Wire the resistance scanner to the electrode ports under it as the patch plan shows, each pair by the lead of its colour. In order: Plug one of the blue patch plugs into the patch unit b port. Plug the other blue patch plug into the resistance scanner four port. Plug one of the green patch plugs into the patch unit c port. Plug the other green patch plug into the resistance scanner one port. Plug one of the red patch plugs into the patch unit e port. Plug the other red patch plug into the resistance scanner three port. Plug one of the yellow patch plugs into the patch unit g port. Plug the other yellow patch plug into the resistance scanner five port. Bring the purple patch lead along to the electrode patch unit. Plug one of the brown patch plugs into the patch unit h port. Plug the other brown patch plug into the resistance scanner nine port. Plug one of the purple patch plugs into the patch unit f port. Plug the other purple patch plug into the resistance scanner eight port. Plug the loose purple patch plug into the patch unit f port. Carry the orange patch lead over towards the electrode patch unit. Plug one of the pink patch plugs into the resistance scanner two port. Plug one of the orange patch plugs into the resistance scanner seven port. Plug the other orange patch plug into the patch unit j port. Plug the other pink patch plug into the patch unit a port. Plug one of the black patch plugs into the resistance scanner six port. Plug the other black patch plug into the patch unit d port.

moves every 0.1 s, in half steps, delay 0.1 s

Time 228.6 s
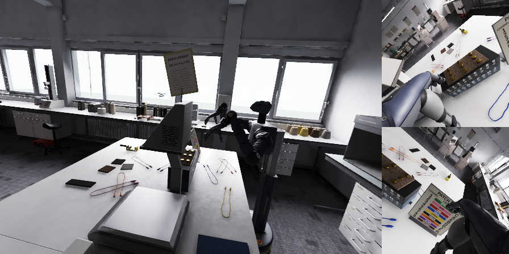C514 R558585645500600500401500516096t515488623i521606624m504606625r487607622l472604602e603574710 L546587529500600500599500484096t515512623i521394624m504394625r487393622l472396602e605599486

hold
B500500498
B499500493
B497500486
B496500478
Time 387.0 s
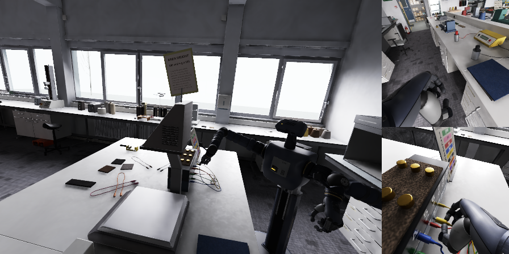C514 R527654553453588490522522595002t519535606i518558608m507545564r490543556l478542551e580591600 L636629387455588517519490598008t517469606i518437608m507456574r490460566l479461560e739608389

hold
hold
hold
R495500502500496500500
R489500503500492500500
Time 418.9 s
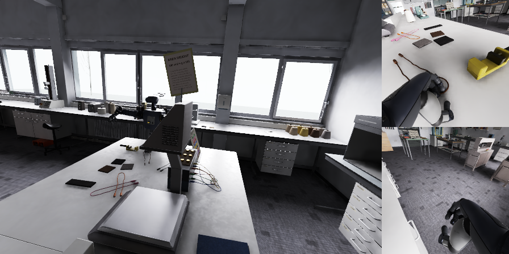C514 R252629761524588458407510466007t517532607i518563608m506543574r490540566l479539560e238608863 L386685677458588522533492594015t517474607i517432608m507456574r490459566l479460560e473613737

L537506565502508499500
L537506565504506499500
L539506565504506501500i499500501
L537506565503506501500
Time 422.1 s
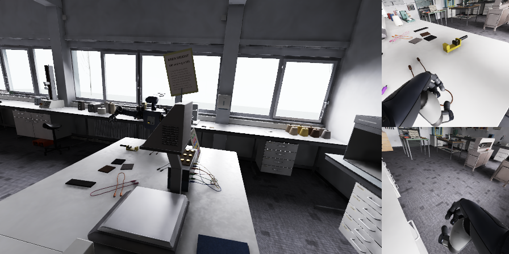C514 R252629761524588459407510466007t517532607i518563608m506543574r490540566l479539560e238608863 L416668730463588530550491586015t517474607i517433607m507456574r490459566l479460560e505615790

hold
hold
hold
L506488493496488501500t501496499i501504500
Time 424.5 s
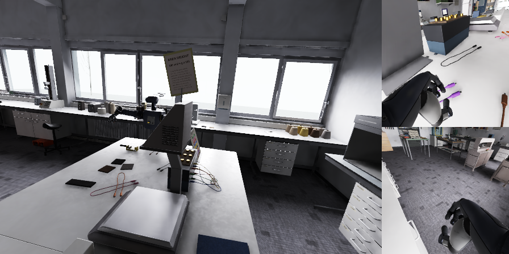C514 R252629761524588458407510466007t517532607i518563608m506543574r490540566l479539560e238608863 L454672679465588468434501575007t517469606i518438608m506456574r490460566l478461560e502614777

hold
L504520494502498499500t500503500i500497500
L509538490502496499500
L513546489501496502500
L513544489501496502500
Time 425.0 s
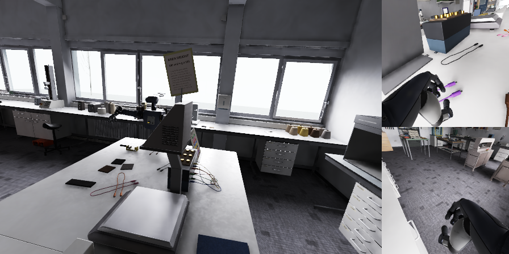C514 R252629761524588458407510466007t517532607i518563608m506543574r490540566l479539560e238608863 L455676678466588468433500574010t517471606i518435608m506456574r490460566l478461560e501614775

L505536490500496500500
L494528489
L487516488
L484508485
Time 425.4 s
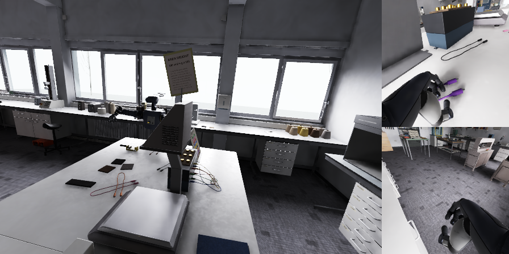C514 R252629761524588458407510466007t517532607i518563608m506543574r490540566l479539560e238608863 L456684675466588468431500572011t517471606i518435608m506456574r490460566l478461560e499614771

L482504485
L484504487
L490504491i499500500
L495504493
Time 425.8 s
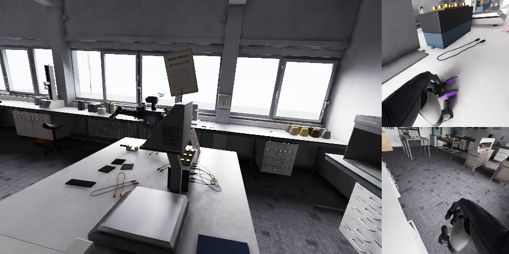C514 R252629761524588458407510466007t517532607i518563608m506543574r490540566l479539560e238608863 L453685672466588467431500572011t517471606i518435608m506456574r490460566l478461560e497614766

hold
hold
Lt500501501
hold
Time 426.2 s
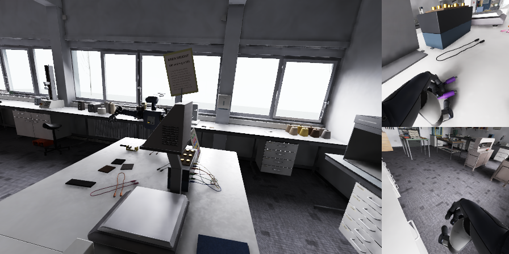C514 R252629761524588458407510466007t517532607i518563608m506543574r490540566l479539560e238608863 L452685672466588467431500572011t517471606i517435608m506456574r490460566l478461560e497614765

Lt500496500i500504500
L498502501
Lt500496500i501505500
L500500500t500497500i501505500
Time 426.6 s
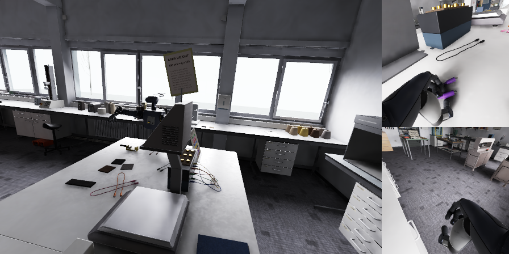C514 R252629761524588458407510466007t517532607i518563608m506543574r490540566l479539560e238608863 L452685672466588467431500572007t518469606i518437608m506456574r490460566l478461560e497614765

Li501505500
Lt500498500i500505500
Lt500501500i500501500
Lt500498499i500504498m500500499r500500499l501500499
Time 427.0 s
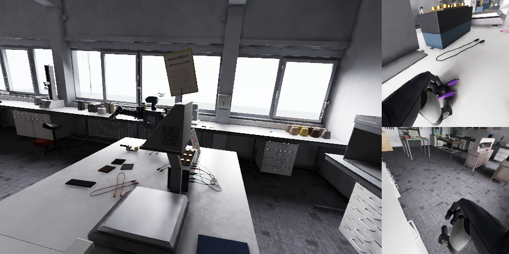C514 R252629761524588458407510466007t517532607i518563608m506543574r490540566l479539560e238608863 L452685671466588468431500572003t517466606i518441608m506456574r490460566l478461560e497614765

Lt501493497i502508496m500500497r500500497l501500497
L500492500t501491496i502510495
L500478500m500500497r500500497l501500497
L500462500t501491496m500500497r500500497l501500498
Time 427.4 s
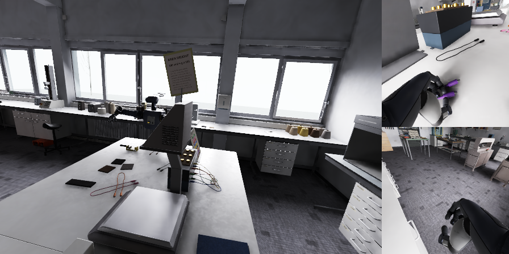C514 R252629761524588458407510466007t517532607i518563608m506543574r490540566l479539560e238608863 L452685672466588468431500572001t518466606i519443608m506456572r490460563l479461557e497614765

L500454500i501509495m500500497l500500498
L500468500m500500497r500500497l500500498
Lm500500497l500500498
L500500500m500500497r500499497l500499498
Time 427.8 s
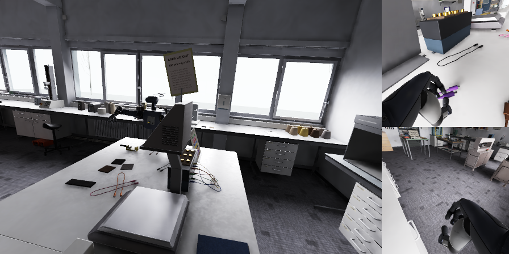C514 R252629761524588458407510466007t517532607i518563608m506543574r490540566l479539560e238608863 L452677672466588468431500572000t517465606i518443608m506456568r490460560l479460555e498613768

hold
L499496503m500500497r500499498l500499498
L495476508498500501500
L491450516497500503500
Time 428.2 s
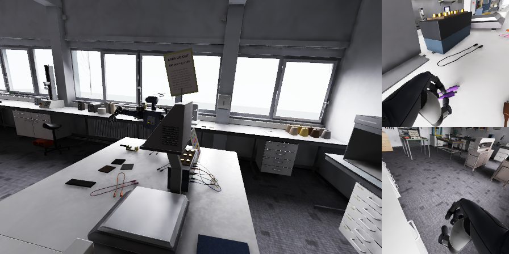C514 R252629761524588459407510466007t517532607i518563608m506543574r490540566l479539560e238608863 L452677672466588468431500572000t517465606i518443608m506456565r490459558l478459552e498613768

L487420528498500505500m500499499r500499499l500499499
L483396536496500506500
L482388538494500507500e511508536
L480386539494500507500r499498499e506510528
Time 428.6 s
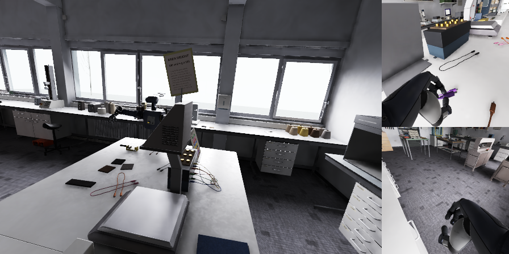C514 R252629761524588459407510466007t517532607i518563608m506543574r490540566l479539560e238608863 L449660677463586465431500572001t517465606i518443608m506455563r490458556l478458551e501613775

L480386539496500506500e502510518
L480386537496500506500
L480388537494500507500
L480388539494500507500
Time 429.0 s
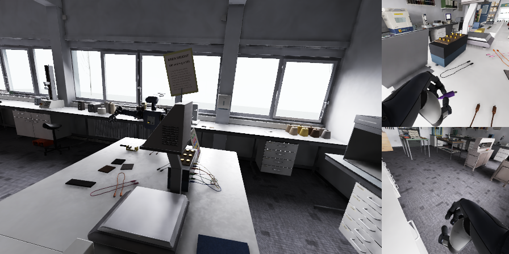C514 R252629761524588459407510466007t517532607i518563608m506543574r490540566l479539560e238608863 L445635685460583461430500572001t517465606i518443608m506455562r490457556l478458551e502615779

L477388542495500508500
L477390547494500513500
L474394552494500517500
L471396555492500520500
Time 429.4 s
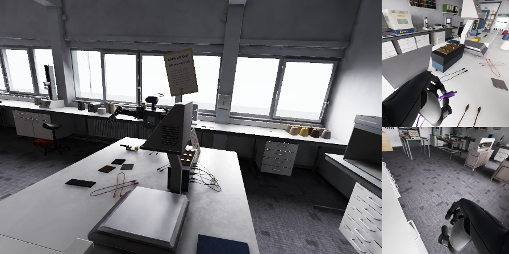C514 R252629761524588459407510466007t517532607i518563608m506543574r490540566l479539560e238608863 L440611695455578457430499572001t517465606i518443608m506455562r490457556l478458551e502613777

L472398557491500522500
L472398557491500522500
L475392549490498521500
L481388541490498519500
